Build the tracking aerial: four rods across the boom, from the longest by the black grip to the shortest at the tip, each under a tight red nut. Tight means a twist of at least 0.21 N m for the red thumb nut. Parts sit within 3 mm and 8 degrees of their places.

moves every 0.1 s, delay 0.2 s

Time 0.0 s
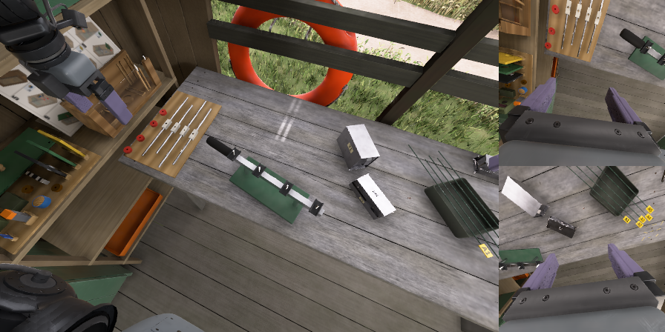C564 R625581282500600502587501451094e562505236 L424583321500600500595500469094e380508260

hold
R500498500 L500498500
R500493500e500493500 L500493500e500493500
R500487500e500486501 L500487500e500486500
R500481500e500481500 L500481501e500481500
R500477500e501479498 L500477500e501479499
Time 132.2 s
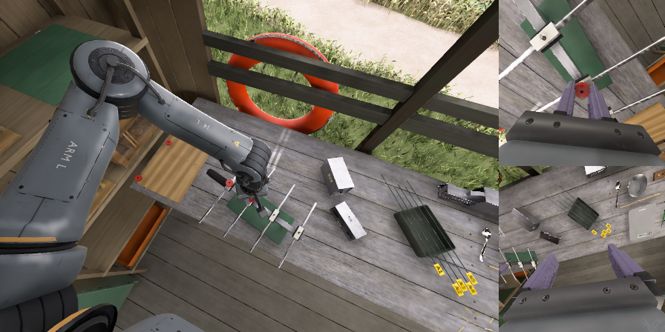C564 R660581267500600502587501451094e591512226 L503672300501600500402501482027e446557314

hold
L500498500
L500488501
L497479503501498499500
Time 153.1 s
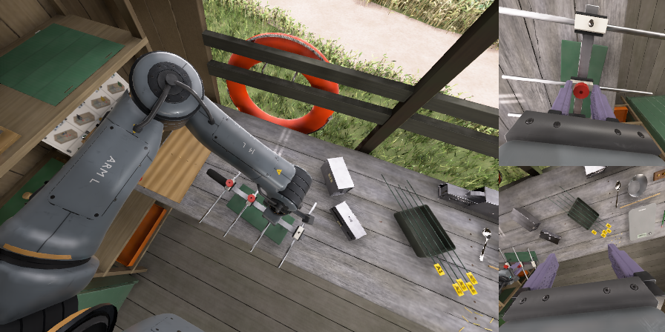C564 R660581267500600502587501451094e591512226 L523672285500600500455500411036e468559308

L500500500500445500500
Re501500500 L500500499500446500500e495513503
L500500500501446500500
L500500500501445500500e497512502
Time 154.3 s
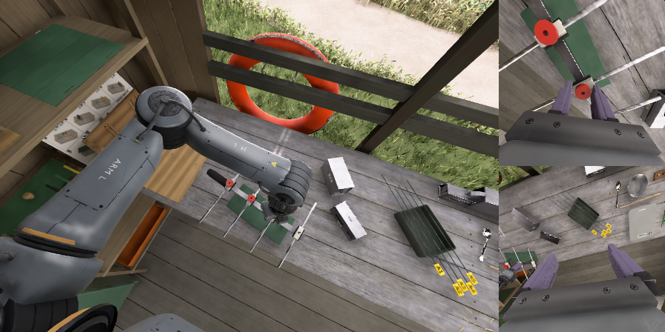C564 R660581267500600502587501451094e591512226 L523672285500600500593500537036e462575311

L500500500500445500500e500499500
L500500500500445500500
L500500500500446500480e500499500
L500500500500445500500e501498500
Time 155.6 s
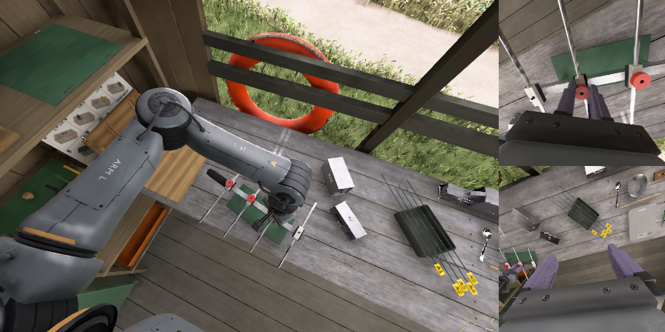C564 R660581267500600502587501451094e592512226 L523672285500600500448500585026e461576311

L500500500500554500500
L500500500500555500500e507485499
L500500500500555500500
L499500499500555500500e506483498
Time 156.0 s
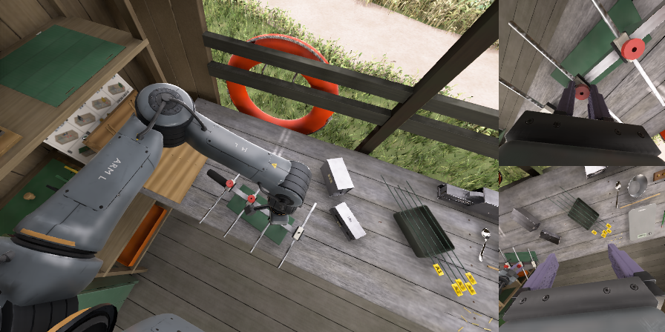C564 R660581267500600502587501451094e591512226 L523672285500600500522500598026e463571311

L499500499500555500500
L499500499500555500500
L499500499500555500500e507485496
L499500499500555500500
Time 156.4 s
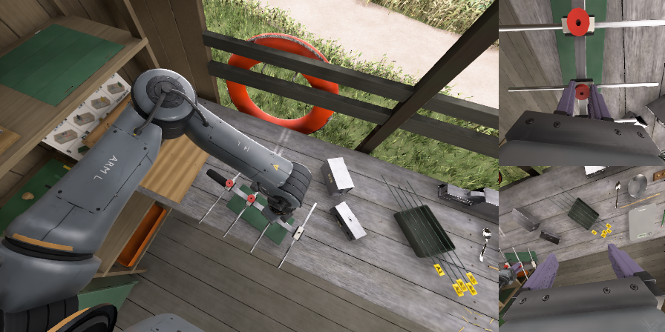C564 R660581267500600502587501451094e591512226 L523672285500600500587500549026e465564310

L499500499501555500500e511482493
L498500499501555500500
L498500499500555500500
L498500499500554501500
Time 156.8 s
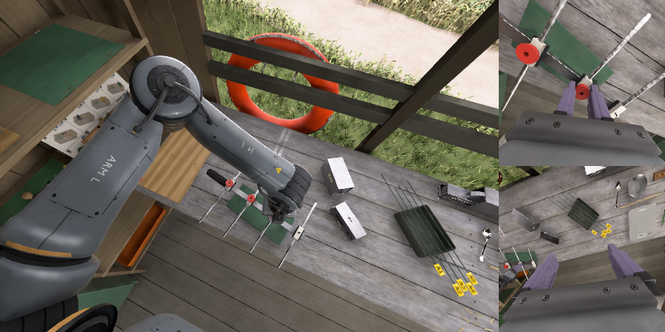C564 R660581267500600502587501451094e592512226 L524672285500600500598500478026e469558308

L498500499500554501500e511482491
L498500500500555501500
L498500500500555500500e504493496
L498500500500555500500e498501501
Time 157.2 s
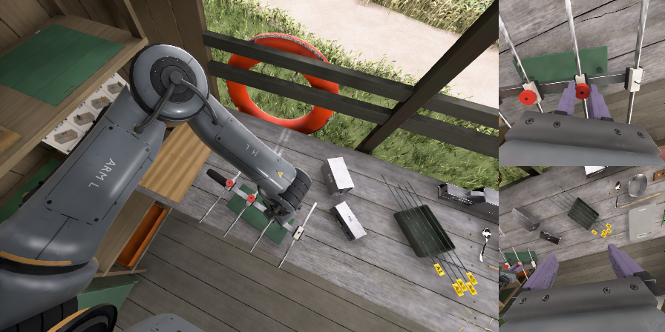C564 R660581267500600502587501451094e591512226 L524672285500600500549500413025e473552305

L499500500500555501500e500500500
L499500500500554501500e500500500
L499500500500554500500e500499500
L499500500500555500500e500499500
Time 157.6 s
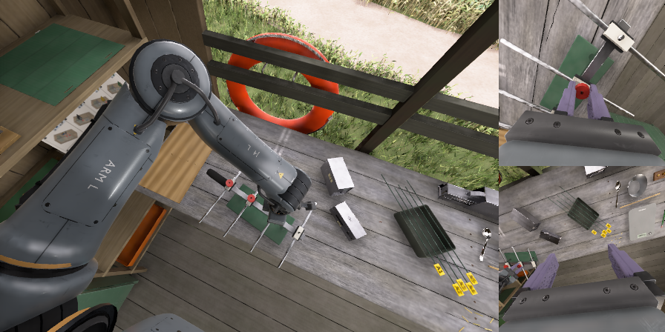C564 R660581267500600502587501451094e591512226 L523672285500600500459500409025e474549303

L499500500500555500500e499501501
L498499500500555500500e501500499
L498499500500555500500
L498499500500555500500
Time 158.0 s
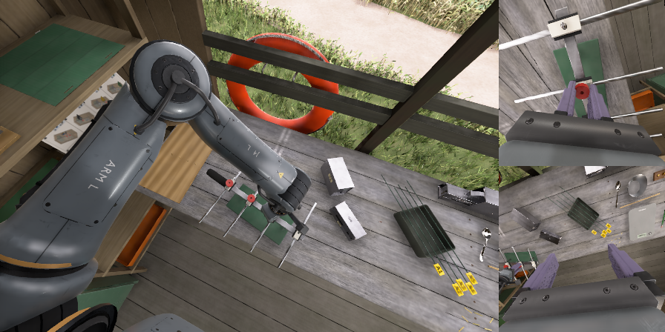C564 R660581267500600502587501451094e591512226 L524672285500600500408500460025e474550303

L498499500501555500500
L498499500501551500511e516481483
L498499500500531501500
L498499500500506501500
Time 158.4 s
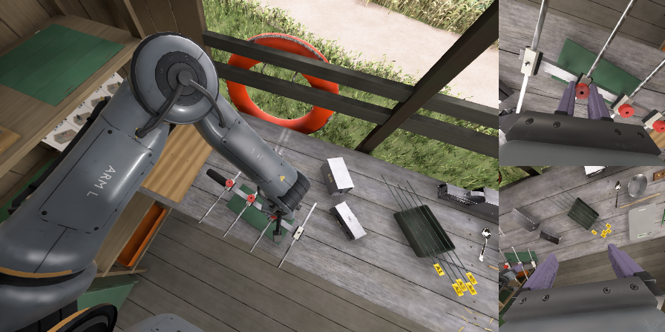C564 R660581267500600502587501451094e591512226 L524672285501600500413501548025e479543298

L498499500500478500500
L500500500500456500500e491508509
L500501500500447500500e489515512
L501500500501446500500e484525517
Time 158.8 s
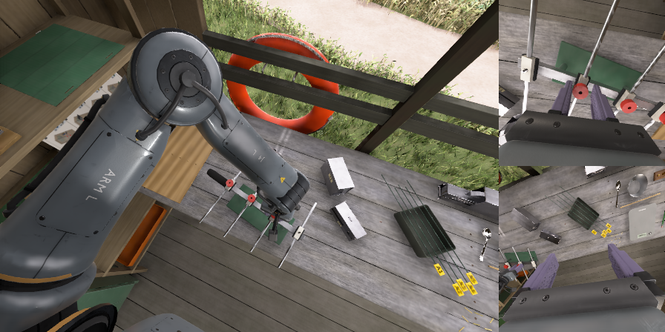C564 R660581267500600502587501451094e592512226 L523672285500600499406500534036e479543298

L500500500500445500500
L500500500500445500500
L501500500500445500500
L501500499500445500500
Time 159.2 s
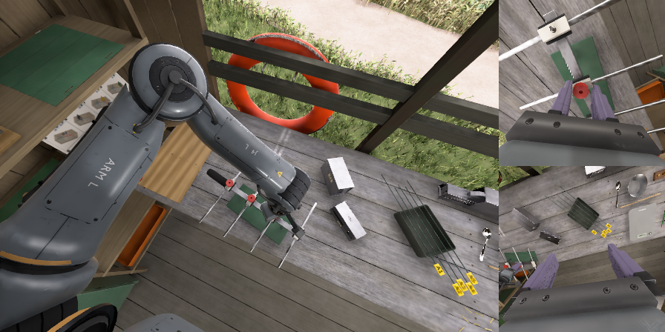C564 R660581267500600502587501451094e592512226 L523672285500600500417500445036e471553306

L500500500500446500500
L500500500500446500500
L500500500500446500500e495514503
L500500500501445500500
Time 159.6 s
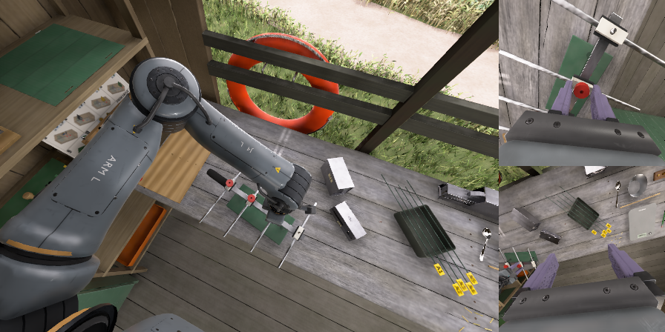C564 R660581267500600502587501451094e592512226 L523672285500600499485499401036e467561309

L500500500500445500500
L500501500500445500500
L500500500500446500500e496511502
L500500499500446500500e498507501
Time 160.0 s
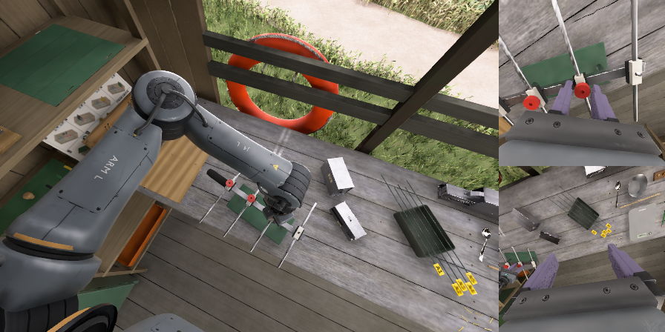C564 R660581267500600502587501451094e591512227 L523672285500600500555500417036e465566310

L500500500500445500500
L500500500500445500500
L500500500500446500500e496511501
L500500500500446500500e499506500
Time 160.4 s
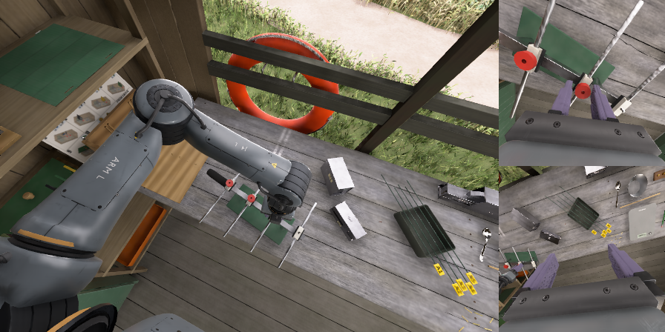C564 R660581267500600502587501451094e591512226 L523672285500600500600500496036e462573311

L500500500500445500500e503500499
L501500500500445500500e503499499
L500500500500446500500e500501500
L500500500500445500500e500500500
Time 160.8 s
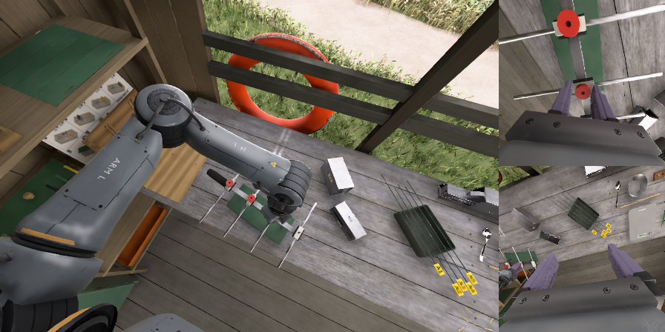C564 R660581267500600502587501451094e592512226 L523672285500600500577500563036e461574311

L500500500500445500500e500502500
L500500500500446500480e500499500
L500500500500446500500e500499500
L501500500500449500500
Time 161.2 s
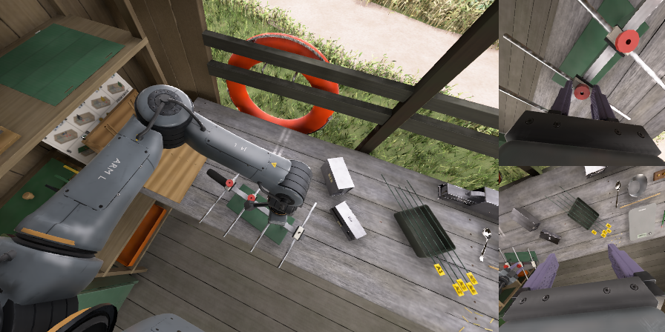C564 R660581267500600502587501451094e592512226 L523672285500600500494500600036e462574311

L500500500499468500500
hold
L500500500500499500500
hold
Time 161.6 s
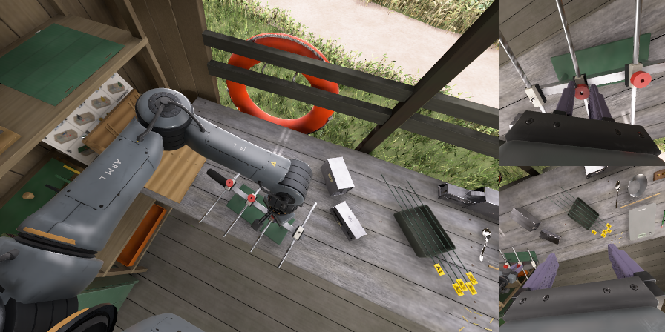C564 R660581267500600502587501451094e592512226 L523672285500600500448500586027e461576311

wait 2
L500500500500523500500
L500500500500546500500e506486499
L500500500500554500500
L500500500500555500500
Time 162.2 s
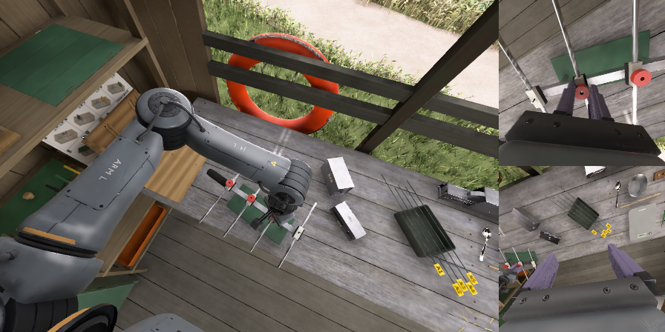C564 R660581267500600502587501451094e592512227 L523672285500600500470500595027e462573311

L500500500500555500500e506486499
L500500499500555500500
L499500499500555500500e507483497
L499500499500555500500
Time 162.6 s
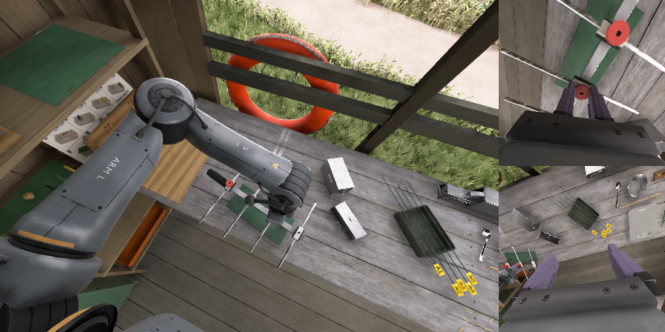C564 R660581267500600502587501451094e592512226 L523672285500600500551500586027e464567310

L499500499500555500500
L499500499500555500500e508482495
L499500499500555500500
L498500499500555500500
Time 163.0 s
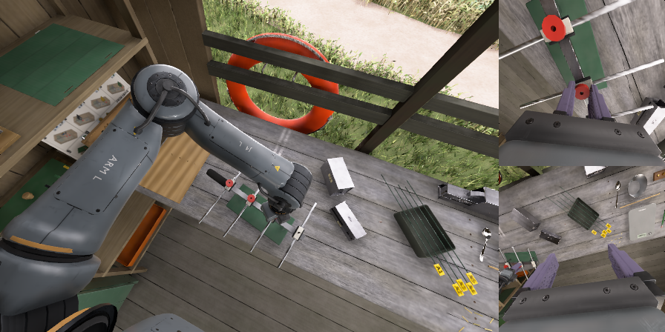C564 R660581267500600502587501451094e592512226 L523672285500600500595500530027e467562309

L498500499500554500500
L498500499500555500500e510482492
L498500499500555500500
L497500499500555501500
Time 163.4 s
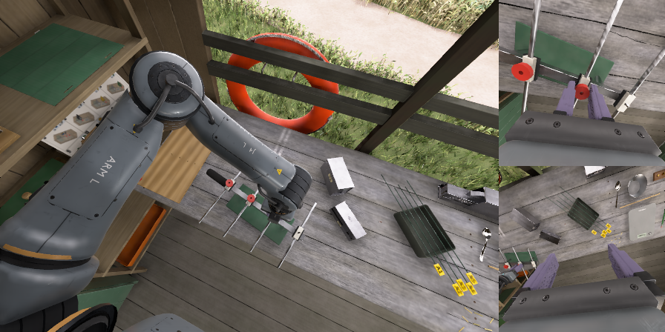C564 R660581267500600502587501451094e591512226 L524672285500600500581500441027e472553305

L497500499500555501500e504494496
L497500500500555501500e500501500
L497499500500555501500e500499500
L497499500500555500500e500501500
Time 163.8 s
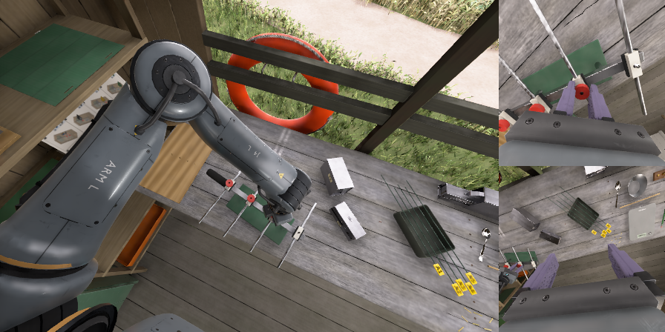C564 R660581267500600502587501451094e591512226 L524672285500600500509500400027e474550303

L497499500500554500500e499498500
L497499501501555501500e501499499
L497499501501555501500e500500500
L497499501500554500500e502498498
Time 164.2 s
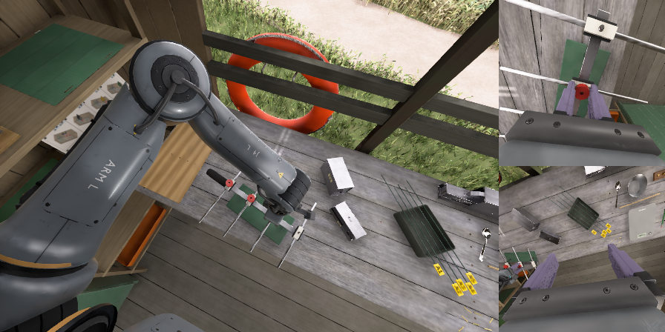C564 R660581267500600502587501451094e591512226 L524672285501600499432500426027e474549303

L498499501500554500500
L498499501501555501500
L498499501501555500500
L498499501501551500510e513483485
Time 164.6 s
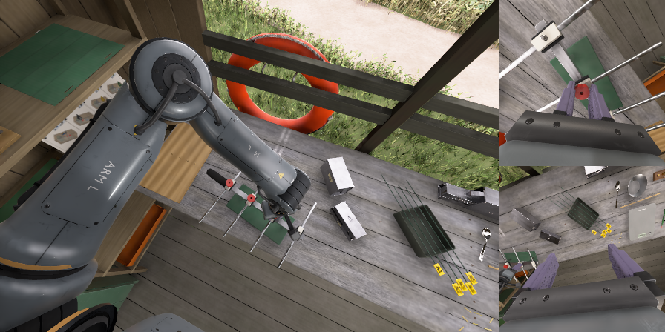C564 R660581267500600502587501451094e592512226 L524672285500600499400500501027e476546301

L498499501500531501509
L498499501500506501500
L499499501501478500500e498504503
L500500500501456500500
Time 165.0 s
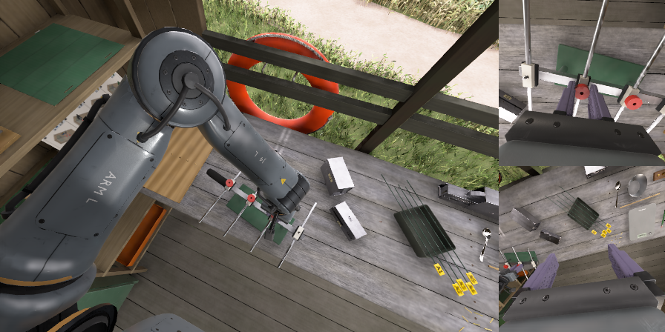C564 R660581267500600502587501451094e592512226 L523672285500600499417500556032e480542297

L501501499500447500500
L501500500500445500500e482524518
L500500500500445500500
L499500501500446500500
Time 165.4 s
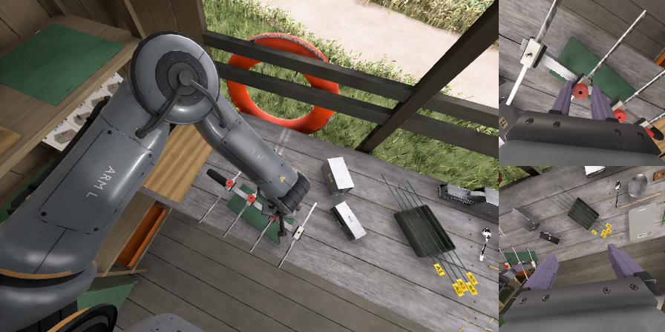C564 R660581267500600502587501451094e592512226 L523672285500600500400500494036e475549303

L500500500500446500500
L501500500500445500500
L501500499500445500500
L500500500501445500500
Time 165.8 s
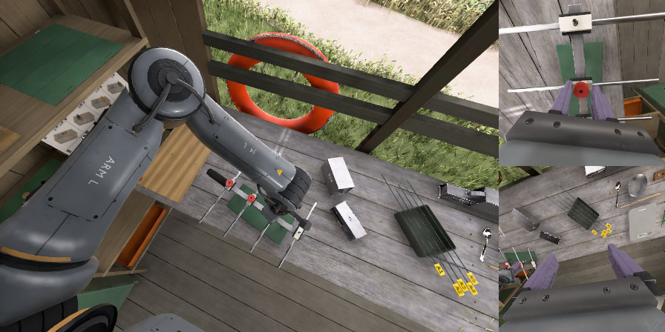C564 R660581267500600502587501451094e592512226 L523672285500600500430500429036e470555306

L500500500501446500500
L500500500500446500500e493514504
L500500500500445500500
L500500500500445500500
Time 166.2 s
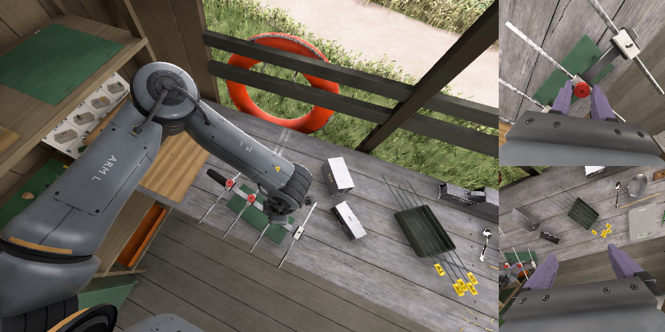C564 R660581267500600502587501451094e592512226 L523672285500600500516500401036e466564310

L500501499500446500500e495512502
L500500500500446500500e499506501
L501500500500445500500
L500500500500445500500
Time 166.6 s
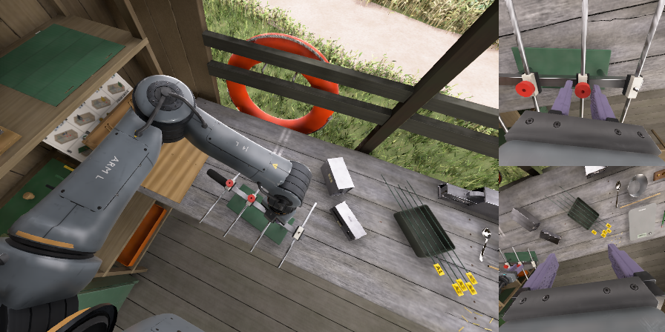C564 R660581267500600502587501451094e592512227 L523672285500600500584500446036e463569311

L500500500500445500500
L500500500500445500500e499507500
L500500500500446500500e504497499
L500500500500446500480e504497499
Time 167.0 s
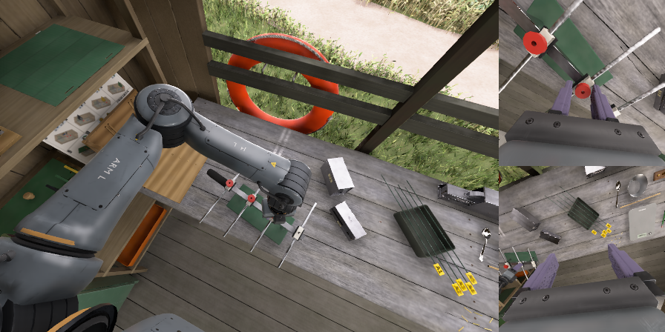C564 R660581267500600502587501451094e591512227 L523672285500600500596500527036e461575311

L500500500500446500500e500502500
L500500500500449500500e501498500
L500500500500468500500
hold
